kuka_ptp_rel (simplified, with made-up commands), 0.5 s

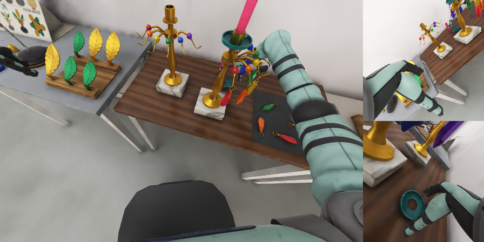R joints 64 49 -20 57 112 -95 -26, 659 -311 48, -1 0 -100, 50 87 0, 81, tips 13 -10 103, 18 89 104, 3 90 105. L joints 29 101 36 135 142 -103 73, 361 260 319, 0 -1 -100, -94 34 -1, 81, tips 13 10 103, 18 -89 104, 3 -90 105. Torso joints 147. Base. Head -6 47. Camera 200 -8 475, 47 -7 -88, -10 -99 3

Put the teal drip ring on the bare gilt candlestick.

R: PTP_REL {A1 3.69, A2 -3.28, A3 -0.71, A4 -6.02, A5 1.97, A6 -3.93, A7 -6.04}
L: PTP_REL {A1 0.01, A2 0.00, A3 0.11, A4 0.06, A5 0.09, A6 -0.07, A7 0.11}
